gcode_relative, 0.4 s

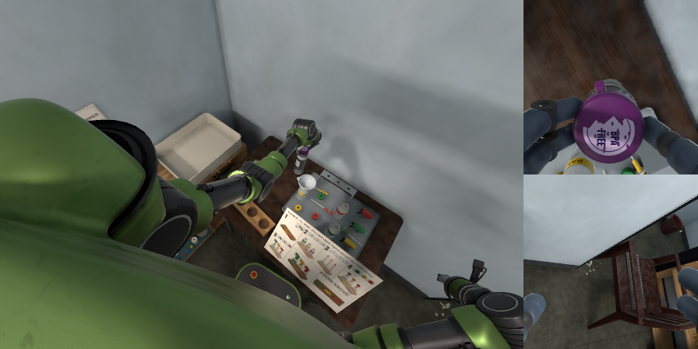R 397 -482 412, 46 -63 -62, -15 -75 65, 104, tips 0 -61 145, 12 60 147, -12 60 146. L 757 158 244, 14 16 -98, 74 -67 0, 43, tips 0 30 145, 12 -30 146, -12 -30 147. Base. Camera 94 34 1043, 45 26 -86, 50 -87 0

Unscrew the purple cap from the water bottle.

T1 G91 G1 X38.2 Y34.3 Z-32.5 A4.8 B-1.4 C13.6 S94.9
T1 M100 (thumb) 0.0 6.2 0.0
T1 M100 (index) 0.0 -5.5 0.2
T1 M100 (middle) 0.0 -5.2 0.5
T2 G91 G1 X-5.6 Y10.8 Z20.9 A0.5 B-1.4 C-16.5 S28.2
